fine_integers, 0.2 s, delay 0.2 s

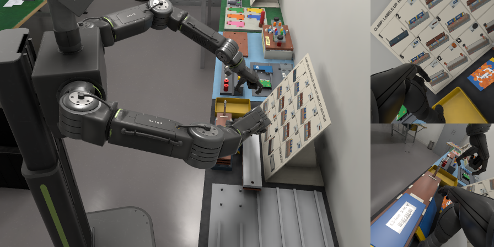R 552 -14 40, -23 7 -97, 29 96 0, 81, tips 13 -31 89, 18 110 90, 3 112 91, -11 111 88, -26 104 71. L 660 175 98, 0 0 -100, -96 29 0, 35, tips 13 -7 94, 13 -72 95, 5 -36 62, -8 -33 55, -18 -33 50. Base. Camera 205 -932 899, 14 76 -63, 98 -18 -1
55152,-1363,4010,-4219,-28704,-533,8060,1296,-3089,8926,1798,10952,9035,332,11192,9091,-1097,11129,8813,-2555,10439,7085,66006,17531,9819,18659,-25272,-56,3477,1268,-678,9354,1295,-7202,9457,512,-3629,6240,-803,-3326,5534,-1799,-3261,4973,0,0,0

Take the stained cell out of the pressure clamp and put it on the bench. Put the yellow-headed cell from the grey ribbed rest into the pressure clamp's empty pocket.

55226,-757,4621,-3974,-29338,-417,8007,1297,-3130,8851,1803,10945,9029,318,11082,9134,-1088,11065,8848,-2575,10546,6927,66010,17520,9808,18662,-25278,-72,3517,1280,-715,9434,1298,-7197,9462,513,-3630,6251,-803,-3328,5547,-1786,-3262,4979,3,2,-5
